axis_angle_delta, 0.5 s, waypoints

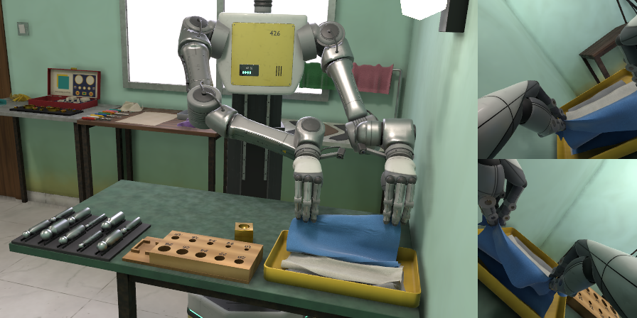R 774 82 876, 33 -6 -94, 93 -17 34, 0, tips 17 41 135, 24 53 135, 6 55 136, -11 52 131. L 832 252 898, 33 -8 -94, -92 21 -34, 0, tips 17 -41 135, 26 -53 135, 7 -53 136, -11 -51 132. Base. Camera 1780 -116 1303, -96 3 -28, 2 100 2

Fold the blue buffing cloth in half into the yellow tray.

right position: 0.0 -0.1 -1.1; gripper: 0.0; thumb: 0.2 2.0 -0.7; index: -0.2 -0.9 -0.4; middle: 0.1 -0.7 -0.3; ring: 0.0 0.0 0.0
left position: 1.1 -0.5 -0.2; rotation: -0.15 -0.99 0.00 2.2; gripper: 0.1; thumb: 0.2 -2.0 -0.7; index: -0.3 0.9 -0.3; middle: -0.1 0.6 -0.3; ring: 0.0 -0.1 0.0
base: 0.0 0.0 0.0
